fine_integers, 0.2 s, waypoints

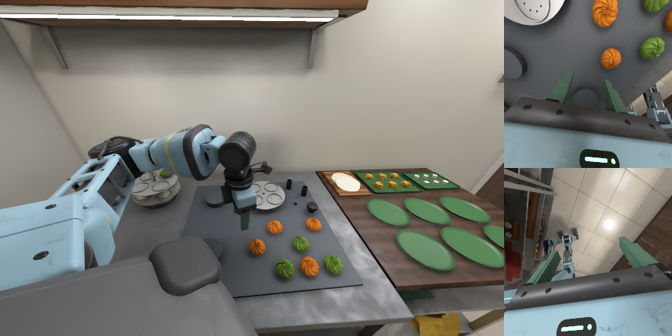R 314 -386 1154, 0 0 -100, 0 -100 0, 110. L 376 339 946, 0 1 -100, -33 -94 -1, 54. Base. Head 49 32. Camera 180 68 1314, 56 64 -52, 75 -66 0
31397,-38587,115352,31405,9,6,11000,37576,33881,94567,-30829,5267,6,5427,0,0,0,8514,5513

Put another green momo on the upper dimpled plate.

31400,-38589,115331,31416,11,1,11000,38641,28722,93318,-30727,6280,49,5427,-13,9,0,8508,5513
